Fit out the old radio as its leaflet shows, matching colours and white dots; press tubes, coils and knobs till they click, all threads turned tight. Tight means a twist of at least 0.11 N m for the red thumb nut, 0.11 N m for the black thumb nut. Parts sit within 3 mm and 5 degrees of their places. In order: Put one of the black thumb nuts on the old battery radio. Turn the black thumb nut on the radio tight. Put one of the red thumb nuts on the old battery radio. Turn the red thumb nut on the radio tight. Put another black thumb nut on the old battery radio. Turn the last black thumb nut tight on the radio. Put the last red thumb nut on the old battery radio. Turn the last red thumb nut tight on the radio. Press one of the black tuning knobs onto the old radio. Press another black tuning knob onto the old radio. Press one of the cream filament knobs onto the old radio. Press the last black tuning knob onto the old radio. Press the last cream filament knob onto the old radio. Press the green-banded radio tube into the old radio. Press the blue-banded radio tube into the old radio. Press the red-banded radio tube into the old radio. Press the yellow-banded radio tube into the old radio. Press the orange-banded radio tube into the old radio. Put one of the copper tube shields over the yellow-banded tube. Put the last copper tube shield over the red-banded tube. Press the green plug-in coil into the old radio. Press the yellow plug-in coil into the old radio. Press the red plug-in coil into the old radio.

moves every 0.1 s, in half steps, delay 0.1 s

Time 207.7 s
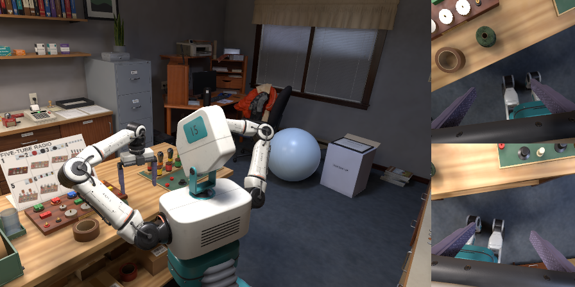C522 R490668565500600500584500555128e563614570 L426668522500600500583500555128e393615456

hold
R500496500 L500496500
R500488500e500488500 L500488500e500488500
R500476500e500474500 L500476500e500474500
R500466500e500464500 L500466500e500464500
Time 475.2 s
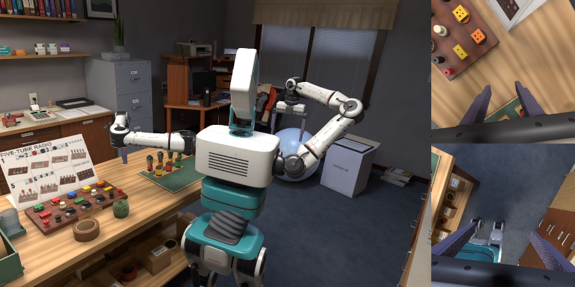C522 R595623584500600500591500459128e639570524 L379688632500600500463500593057e398622559

L545496592500492500500
L545492594502492500500
L543492594502492502500
L543494592502494502500
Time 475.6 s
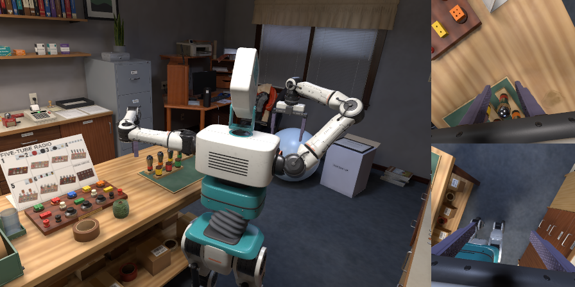C522 R595623584500600500591500459128e639570524 L389686653500600500458501591057e402623579

L542494589502494500500
L537494577500494500500
L527496558500496502500
L515498535502498502500
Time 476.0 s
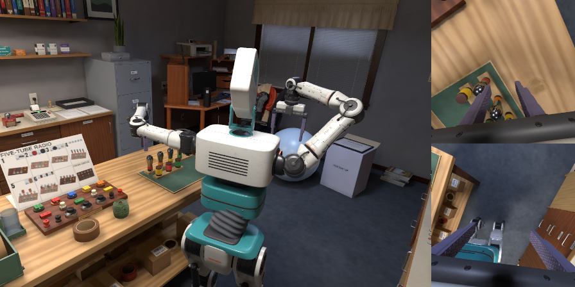C522 R595623584500600500591500459128e639570524 L398685672501600499453501588057e410624598

L505498516
hold
hold
hold
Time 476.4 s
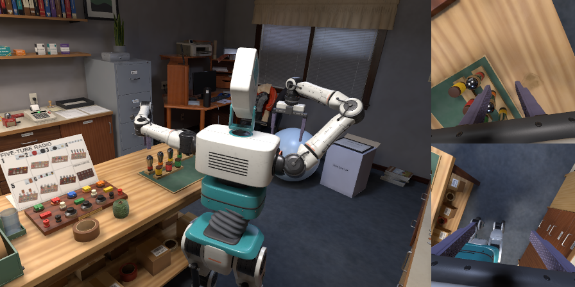C522 R595623584500600500591500459128e639570524 L401684676500600500452500588057e413624603

hold
hold
L498500498
hold
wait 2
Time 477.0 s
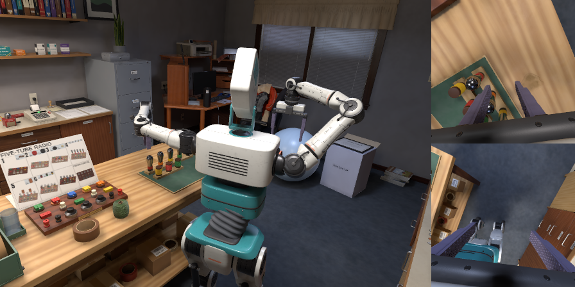C522 R595623584500600500591500459128e639570524 L400684676500600500452500588057e413624602

B500500496
B500500483
L502500502 B500500465
L504500504 B500500449
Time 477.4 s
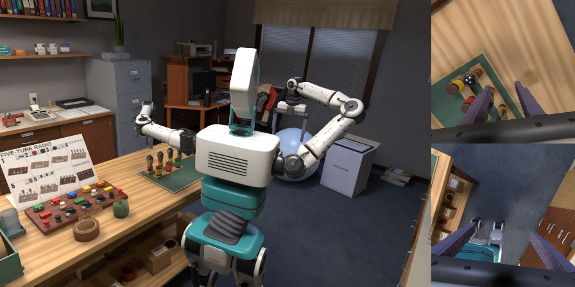C522 R597623581500600500590500456128e639570522 L406684681500600500455500589057e415624605

R504500498 B500500440
R502500498 L502500500 B500500439
B500500444
B500500455
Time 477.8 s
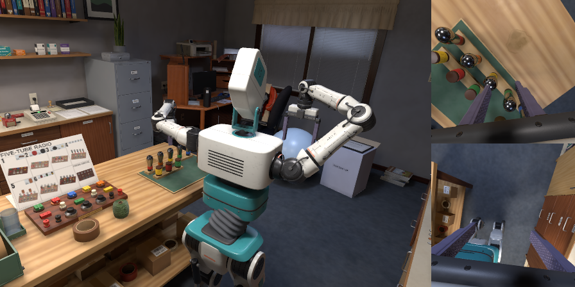C522 R607623567500600500581500441128e638570502 L437684700500600500472500596057e431624623

L498500500 B500500471
R498500502
L494500501
hold
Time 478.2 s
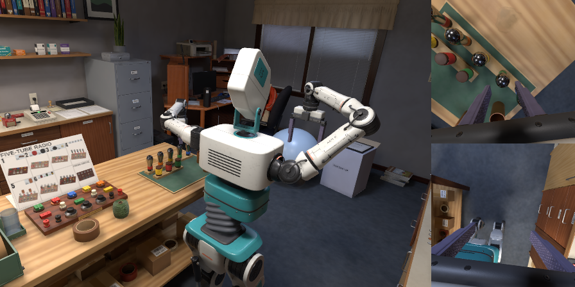C522 R610623561500600500576500435128e635570492 L450684706500600500479500598057e441624632

L500500500
hold
hold
hold
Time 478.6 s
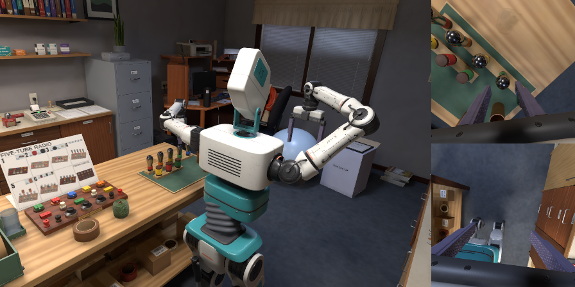C522 R610623562500600500576500435128e635570492 L449684706500600500479500598057e441624631

L500520500
L500542500
L500554500
L500558500500498500500
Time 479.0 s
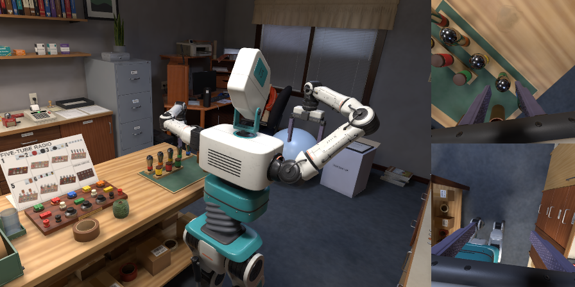C522 R610623562500600500576500435128e635570492 L449690706500600500479500598057e441625631

L500558498
L500556500
L500548500
L500538500
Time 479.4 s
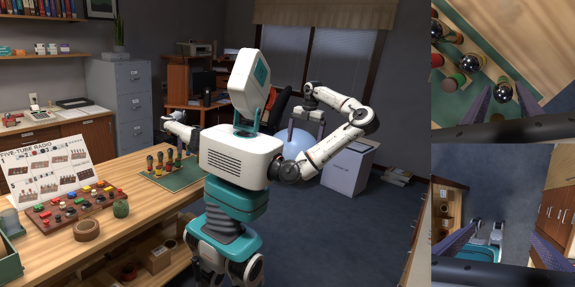C522 R610623562500600500576500435128e635570492 L449703706500600500478500598057e441628631

L500520500
L500506500
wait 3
L500500500500500500460
L500500500500500500460
L500500500500500500460
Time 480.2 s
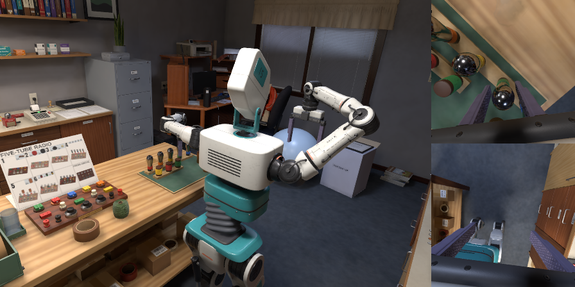C522 R610623562500600500576500435128e635570492 L449707705500600500478500598057e441629631

hold
L500500500500500500460
L500500500500500500490
L500494500500500500490
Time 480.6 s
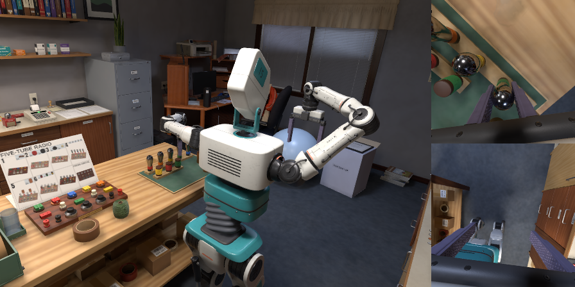C522 R610623562500600500576500435128e635570492 L449707705500600500478500598040e441629631

L500472500500500500490
L500444500
L500424500
L500414500
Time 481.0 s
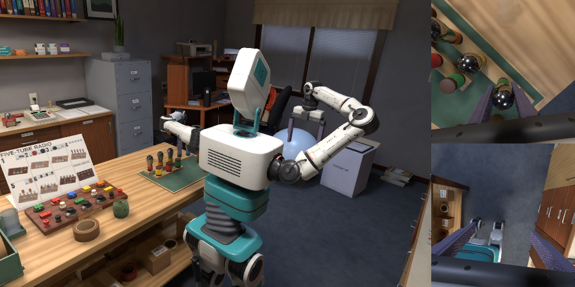C522 R610623562500600500576500435128e635570492 L449701706500600500478500598040e440627631

L496410496
L489412489
L473420472
L458432456
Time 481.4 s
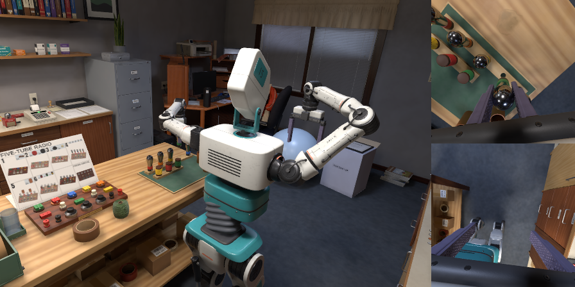C522 R610623562500600500576500435128e635570492 L448681705500600501478499598040e440624630

L440458437
L429484426
L424498421e437502425
L422504421e445506425
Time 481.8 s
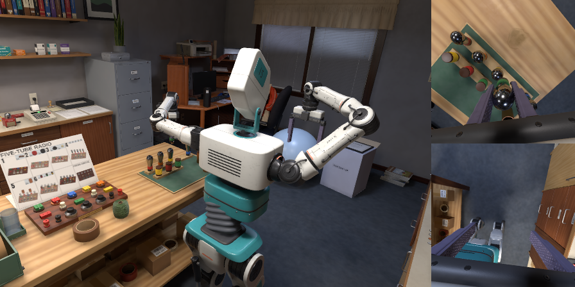C522 R610623562500600500576500435128e635570493 L436671692499600501478499598040e428623619

L424506421e451510424
L424506421e461500421
Re502498500 L422506419e464480417
L422504419e471472420
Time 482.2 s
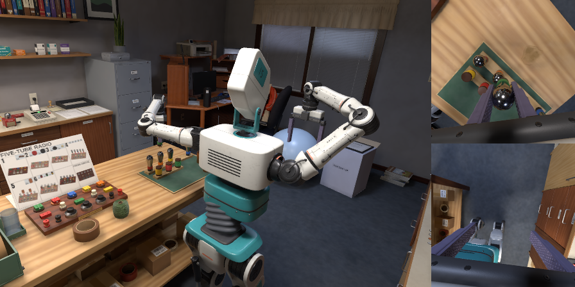C522 R610623562500600500576500435128e635569492 L419672674500600501478499598040e417624601

L422504421e479474420
L424504421e485470423
L422502421e489482429
L422502421e492498436
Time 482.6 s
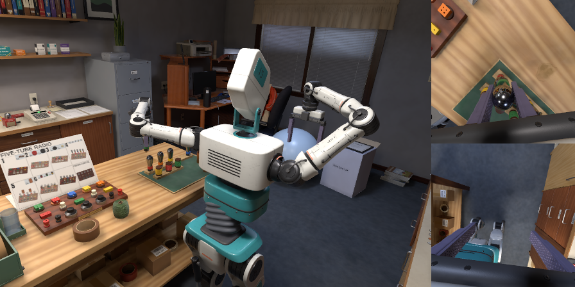C522 R610623562500600500576500435128e635570493 L401673656500600500478500598040e412618583

L422506421
L422506421498500500500
L422504421
L422504421e502504458
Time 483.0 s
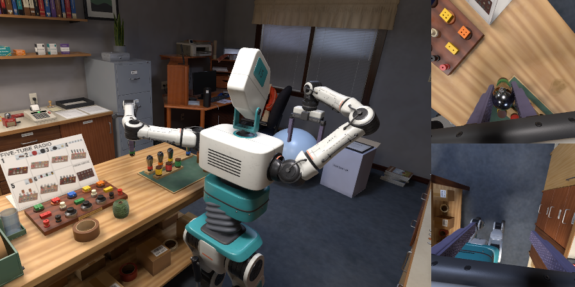C522 R610623562500600500576500435128e635570492 L384674639500600500478500598040e411617569

L422506421e503508464
L424508421e503504470
L429516426e500506482
L436528434
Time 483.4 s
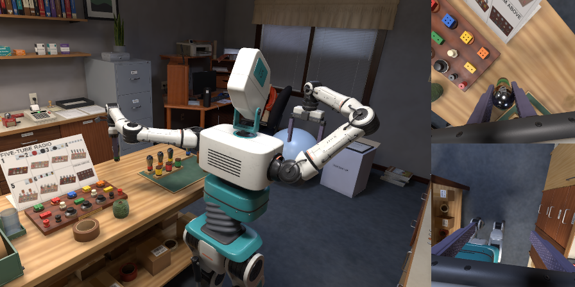C522 R610623562500600500576500435128e635570492 L367676621501600500478500598040e411618561

L454550454
L474566474
L489564489
L498550496
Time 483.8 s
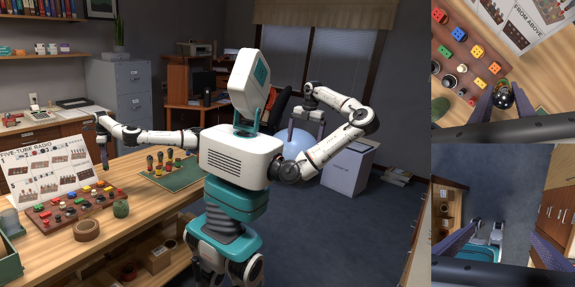C522 R610623562500600500576500435128e635570492 L356686610500600500478500598040e411623559

L502528500
hold
hold
hold
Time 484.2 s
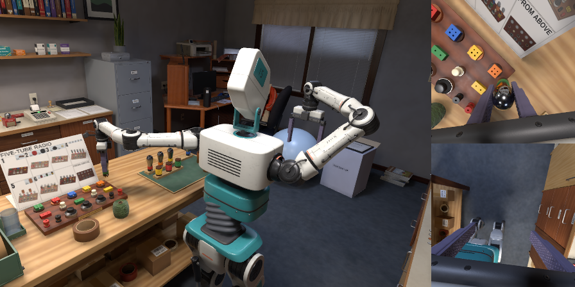C522 R610623562500600500576500435128e635570492 L356693610500600500478500598040e411626559

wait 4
B498500500
B490500500
B480500500
B469500499
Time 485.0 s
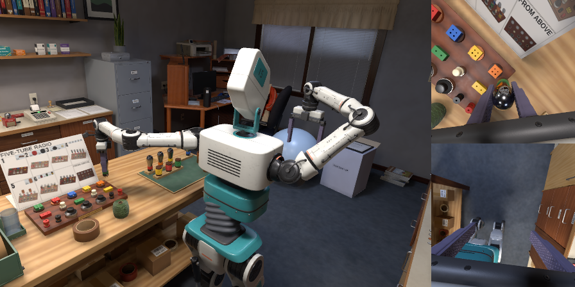C522 R609623561500600500576500435128e634570491 L356693609500600500478500598040e410626557

B459500499
B451500499
B445500499
B440500499
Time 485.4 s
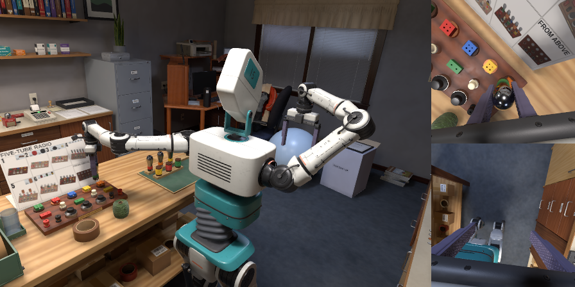C522 R598623547500600500576500435128e623570478 L345693596500600500478500598040e399626545

B436500499
B435500499
B435500499
B437500499
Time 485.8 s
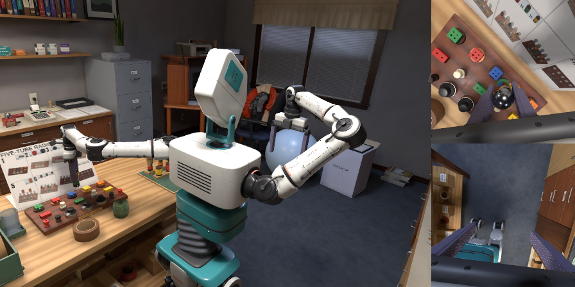C522 R580623526500600500576500435128e605570456 L327693575500600500479500598040e381626524

B440500499
B445500499
B452500499
B460500499
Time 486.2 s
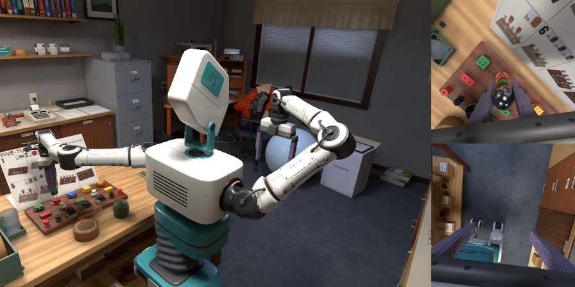C522 R562623505500600500576500435128e588570436 L309693555500600500479500598040e364626504

B469500499
B479500499
B490500500
hold
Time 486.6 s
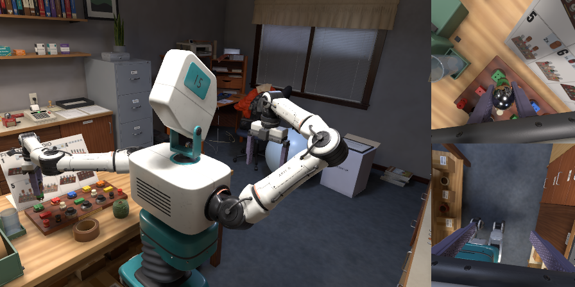C522 R553623494500600500575500434128e578570424 L300693545500600500479500598040e355626493

hold
hold
hold
hold
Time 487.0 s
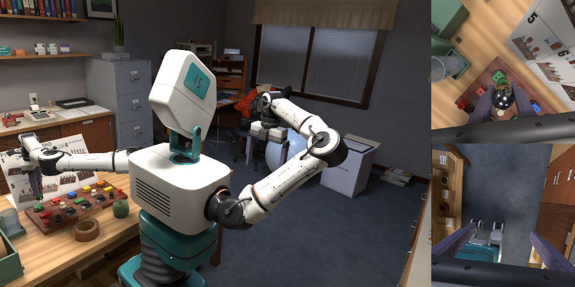C522 R553623494500600500575500434128e578570424 L300693545500600500479500598040e354626493

hold
L500500498
L497508488500498500500
L492514479
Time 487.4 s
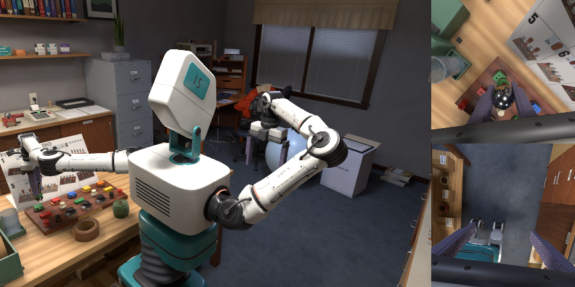C522 R553623494500600500575500434128e578570424 L300693544500600500479500598040e354626493

L495510484
hold
hold
hold
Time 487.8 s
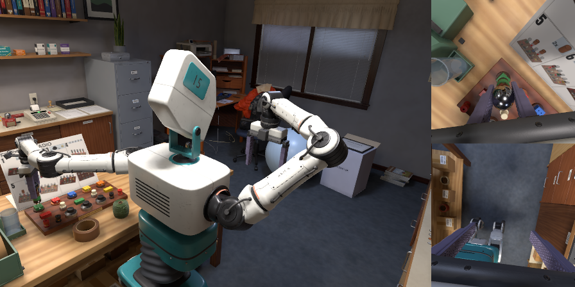C522 R553623494500600500575500434128e578570424 L299695542500600500478500598040e354627491

L500508500
L500516500
L498516500
L500512500
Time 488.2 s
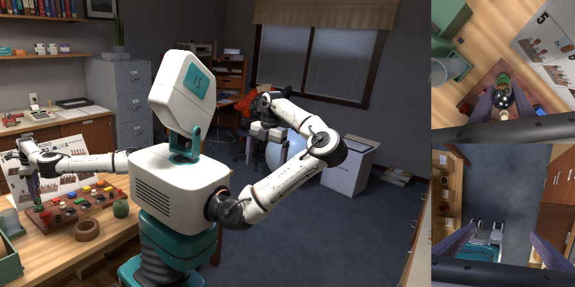C522 R553623494500600500575500434128e578570424 L299697542500600500478500598040e354627491

L500512500
L500510500
L500506500
hold
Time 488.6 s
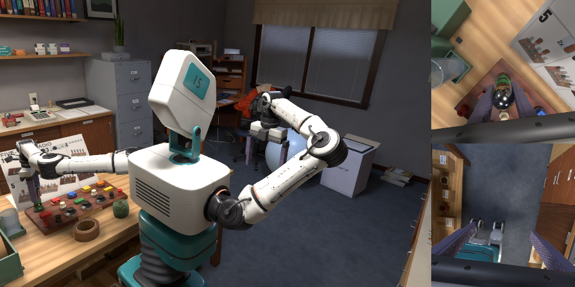C522 R553623494500600500575500434128e578570424 L299700542500600500478500598040e355629491

hold
hold
L500508500
L500516500
L500522500
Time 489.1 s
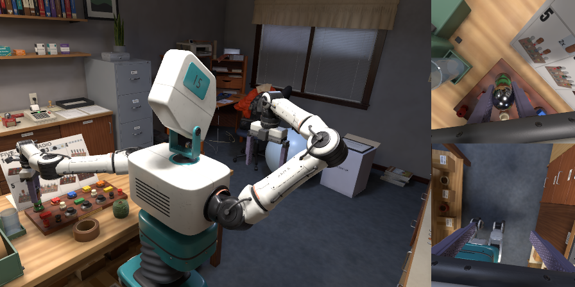C522 R553623494500600500575500434128e578570424 L299701542500600500478500598040e355629491

L500530500
L500532500
L500528500
L500520500
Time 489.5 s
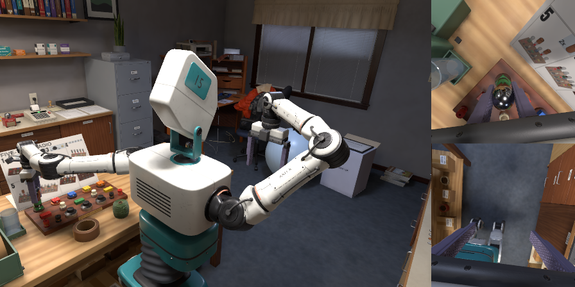C522 R554624493499600500575501434128e578570424 L299701542499600500478500598040e354630492

L500512500
L500510500
hold
hold
L500502500
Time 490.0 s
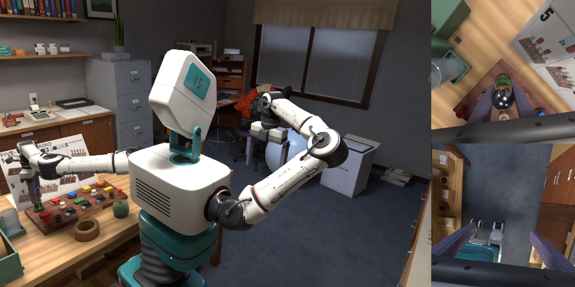C522 R553623493500600500575500434128e578570424 L299701542499600500478500598040e355629491

L500494500
L500492500
hold
hold
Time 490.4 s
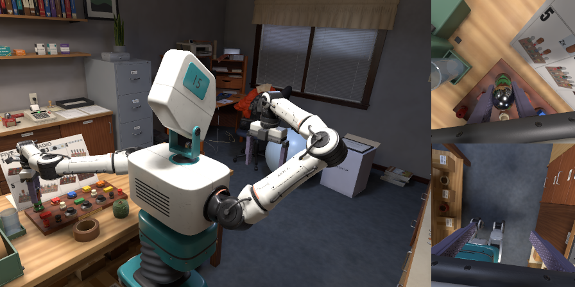C522 R553623494500600500575500434128e578570424 L299701542500600500478500598040e355629491

L500492500500500500517
hold
hold
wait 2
L500502500500500498500
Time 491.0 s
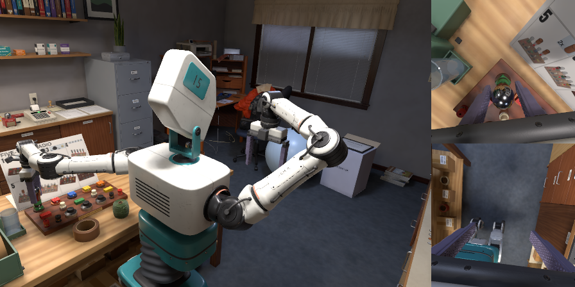C522 R553623494500600500575500434128e578570424 L299700542499600500478500598057e355628491

L500488500
L502462500
L502438500e500478498
L500422500
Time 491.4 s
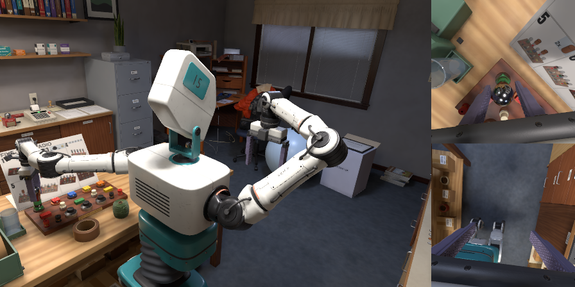C522 R553623494500600500575500434128e578570424 L299696542500600500478500598057e354626491

L504418504
L511416513
L527426528
L547446548
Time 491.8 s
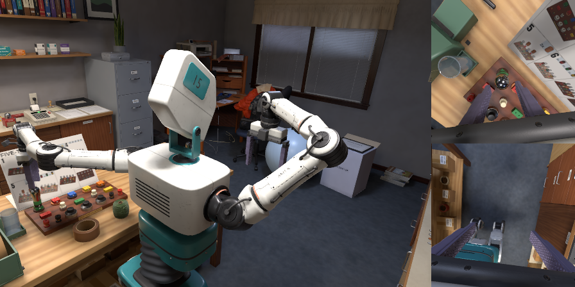C522 R553623494500600500575500434128e578570424 L300678543500600500478500598057e355618492

L562470563
L569494572e498500518
L571508576e496510524
L571512578e497510530
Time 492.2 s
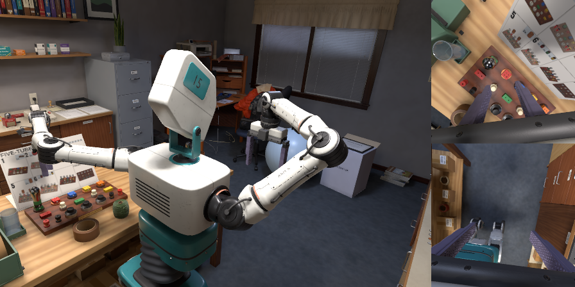C522 R553623494500600500575500434128e578570424 L313671556500600500478500598057e355614494

L573512576
L573512576
L571514576
L571514576e503506550
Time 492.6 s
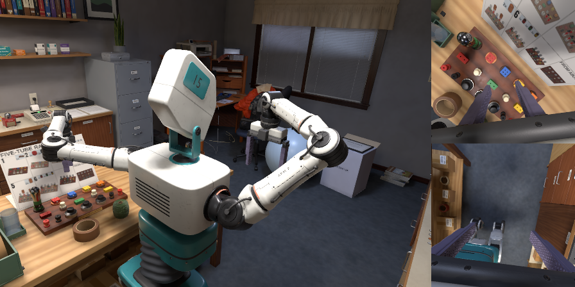C522 R553623494500600500575500434128e578570424 L329673573500600500478500598057e354615503

L573512576e503512558
L573512576
L571512576
L571514576
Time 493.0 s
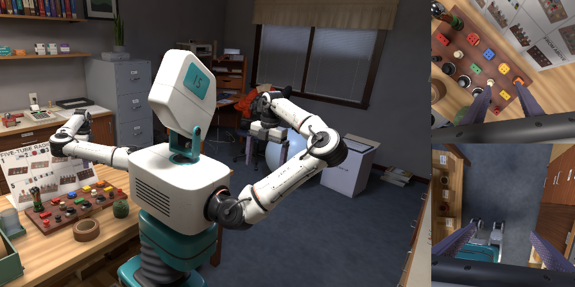C522 R553623494500600500575500434128e578570424 L345676589500600500478500598057e355616516

L571512576
L573512576e523516572
L573512576
L571512576
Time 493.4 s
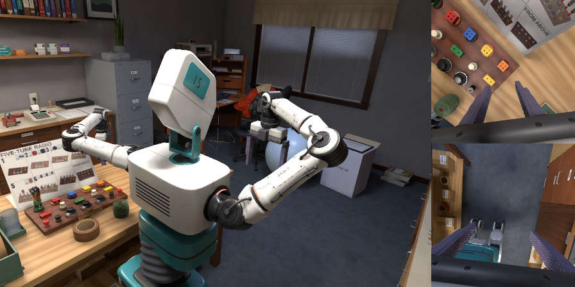C522 R553623494500600500575500434128e578569424 L361679606500600499478501598057e359618532

L571514574
L573512576
L571512574
L569512572
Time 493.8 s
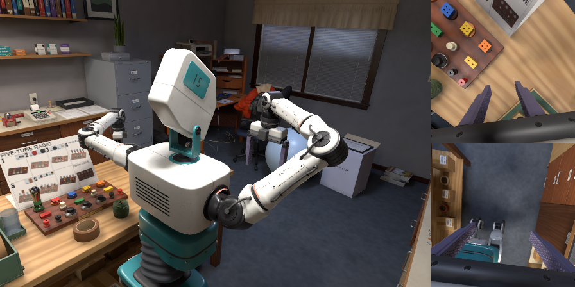C522 R553623494500600500575500434128e578569424 L377682623500600499478501598057e369621549

L558510563
L545508548502502502500
L527504530
L511500513
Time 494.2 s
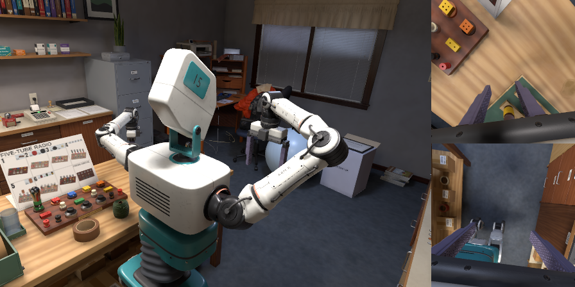C522 R553623494500600500575500434128e578569424 L390684636500600499479501598057e382625562

hold
hold
hold
B503500500
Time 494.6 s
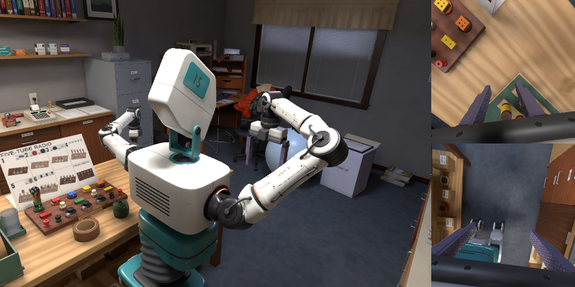C522 R553623494500600500575500434128e578569424 L391684638500600500479500598057e383625564

B509500500
B517500500
B526500500
B535500501
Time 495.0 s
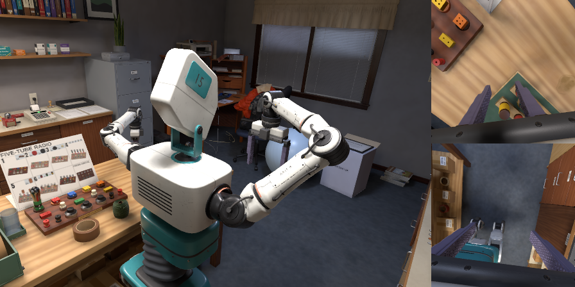C522 R555623496500600500575500434128e580569427 L394684640500600500479500598057e386625566

B543500501
B549500500
B555500500
B560500501
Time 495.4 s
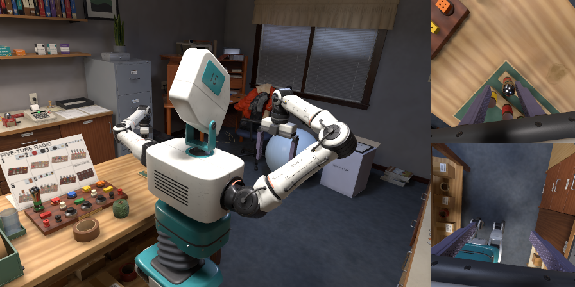C522 R567623510500600500576500434128e592569441 L405684654500600500479500598057e397625580

B564500501
B566500501
B567500500
B568500500
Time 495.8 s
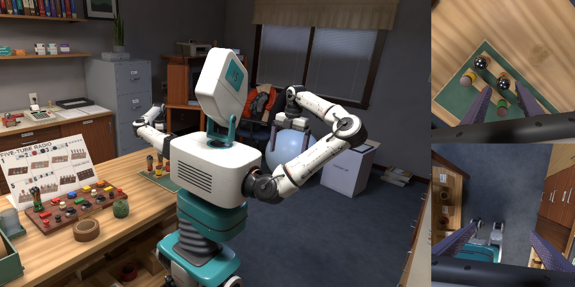C522 R585623532500600500576500435128e611569462 L423684675500600500479500598057e415625601

B567500501
L500502500 B565500501
B561500501
B557500501
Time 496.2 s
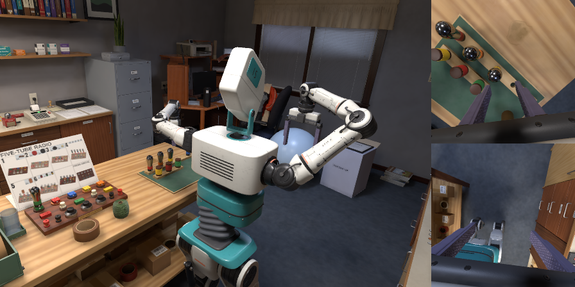C522 R605623555500600500576500435128e630569485 L443684698500600500479500598057e435625624

B552500500
B545500500
B537500500
B530500501
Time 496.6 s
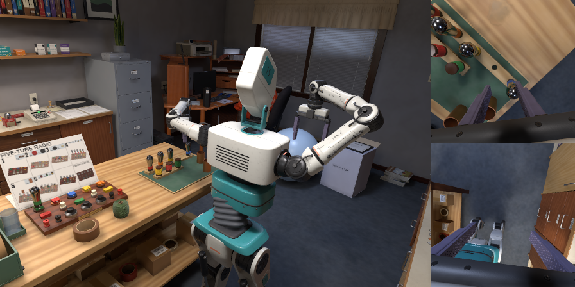C522 R620623573500600500576500435128e645569503 L457684716500600500479500598057e449625641

B522500500
B512500500
hold
hold
